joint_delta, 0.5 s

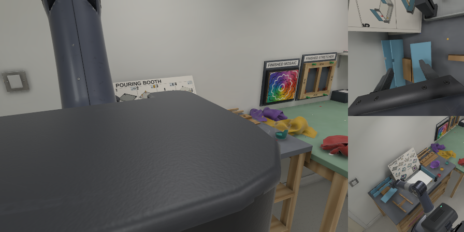R joints -2 35 89 -6 21 81, 636 17 131, 57 -1 -82, -79 -27 -55, 71. Torso joints 499. Base. Camera -237 -17 443, 89 -31 -34, -34 -94 -4

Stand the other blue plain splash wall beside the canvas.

R525511672467119566509 B500500500
